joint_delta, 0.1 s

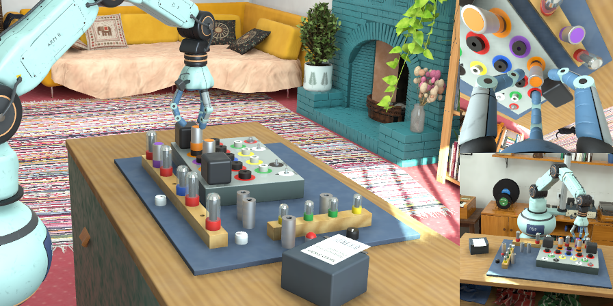R joints -31 44 69 -3 63 -73, 530 318 157, -1 0 -100, -26 96 0, 45, tips 0 -31 147, 26 15 146, -26 15 147. Torso joints 311. Base. Camera -61 -1370 646, 36 88 -31, 93 -37 1

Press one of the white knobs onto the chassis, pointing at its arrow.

R510439593500468479500t500500500i500500500m500500500 B500500500
